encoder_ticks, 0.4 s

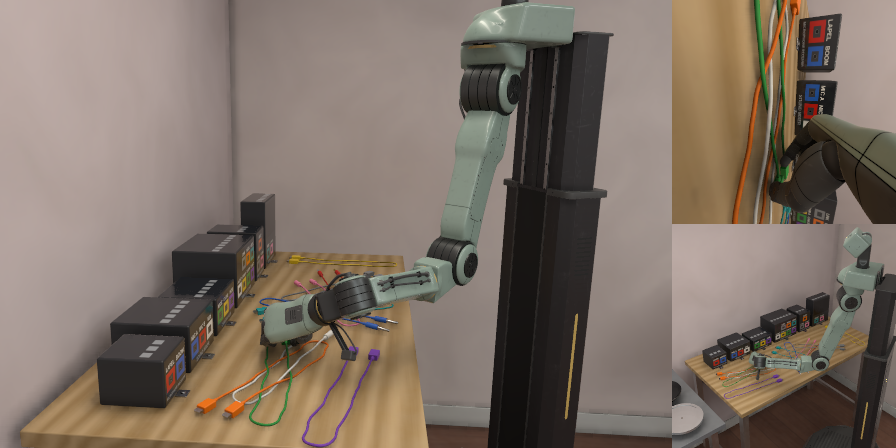R joints -29 13 83 -60 -89 18, 584 36 16, -14 -78 -61, 98 -18 0, 14, tips 20 33 149, 20 80 150, 8 52 90, -13 49 80. Torso joints 648. Base. Camera 862 1182 525, -32 -93 -20, -95 32 1
1724,2194,2993,1360,1040,2248,14,20,33,149,20,80,150,8,52,90,-13,49,80,648,0,0,2048

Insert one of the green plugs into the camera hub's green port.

1734,2172,3020,1361,1047,2239,15,20,32,149,20,81,150,8,52,90,-13,49,80,648,0,0,2048
